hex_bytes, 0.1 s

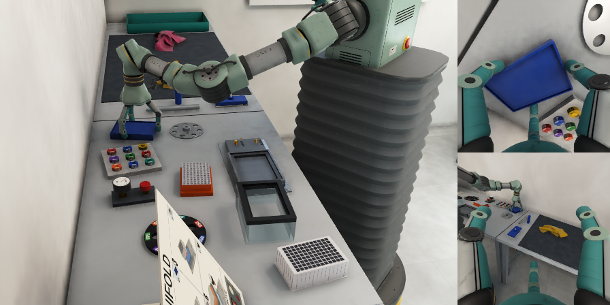R 290 393 1789, -88 7 -47, -43 30 85, 142, tips 0 -82 147, 71 41 147, -71 41 147. L -276 659 1296, 0 100 0, 100 0 -3, 108, tips 0 63 147, 53 -30 147, -53 -30 146. Base. Camera 683, 1 50 87, 100 -2 0

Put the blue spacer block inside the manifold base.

8008008008008008000008008008008008008008008008008008008008008008006138007A67F979C83B7EC86883B7ED800800800
